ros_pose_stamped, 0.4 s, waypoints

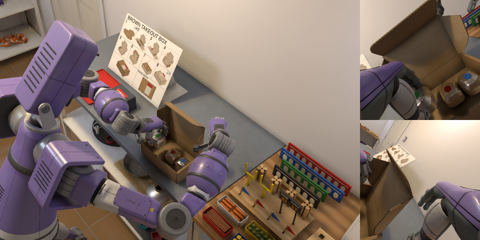R 593 -218 190, 29 26 -92, 59 71 39, 63, tips 15 8 125, 21 85 125, 4 85 125, -13 86 121. L 473 -27 101, 21 2 -98, -98 -6 -21, 47, tips 15 -17 124, 21 -78 125, 4 -79 126, -12 -74 122. Base. Camera -172 -927 1272, 46 55 -69, 77 -63 1
right_pose: {position: {x: 0.5928, y: -0.2178, z: 0.1897}, orientation: {x: 0.337, y: 0.920, z: 0.177, w: 0.093}}
right_gripper: {position: 0.0625}
right_thumb: {thumb_x: 0.0147, thumb_y: 0.0078, thumb_z: 0.1245}
right_index: {index_x: 0.0208, index_y: 0.0854, index_z: 0.1252}
right_middle: {middle_x: 0.0038, middle_y: 0.0852, middle_z: 0.1251}
right_ring: {ring_x: -0.0128, ring_y: 0.0863, ring_z: 0.1214}
left_pose: {position: {x: 0.4726, y: -0.0269, z: 0.1009}, orientation: {x: -0.726, y: 0.680, z: -0.069, w: 0.078}}
left_gripper: {position: 0.0465}
left_thumb: {thumb_x: 0.0149, thumb_y: -0.0167, thumb_z: 0.1242}
left_index: {index_x: 0.0208, index_y: -0.0778, index_z: 0.1250}
left_middle: {middle_x: 0.0042, middle_y: -0.0785, middle_z: 0.1255}
left_ring: {ring_x: -0.0123, ring_y: -0.0741, ring_z: 0.1215}
base: {forward: 0.0000, left: 0.0000, turn_left: 0.000}

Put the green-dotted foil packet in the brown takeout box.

right_pose: {position: {x: 0.5928, y: -0.2172, z: 0.1895}, orientation: {x: 0.337, y: 0.920, z: 0.177, w: 0.093}}
right_gripper: {position: 0.0629}
right_thumb: {thumb_x: 0.0147, thumb_y: 0.0079, thumb_z: 0.1245}
right_index: {index_x: 0.0208, index_y: 0.0853, index_z: 0.1252}
right_ring: {ring_x: -0.0127, ring_y: 0.0865, ring_z: 0.1214}
left_pose: {position: {x: 0.4791, y: -0.0271, z: 0.0983}, orientation: {x: -0.723, y: 0.683, z: -0.070, w: 0.077}}
left_gripper: {position: 0.0317}
left_thumb: {thumb_x: 0.0149, thumb_y: -0.0265, thumb_z: 0.1230}
left_index: {index_x: 0.0206, index_y: -0.0736, index_z: 0.1244}
left_middle: {middle_x: 0.0037, middle_y: -0.0745, middle_z: 0.1246}
left_ring: {ring_x: -0.0121, ring_y: -0.0743, ring_z: 0.1214}
base: {forward: 0.0000, left: -0.0001, turn_left: 0.000}
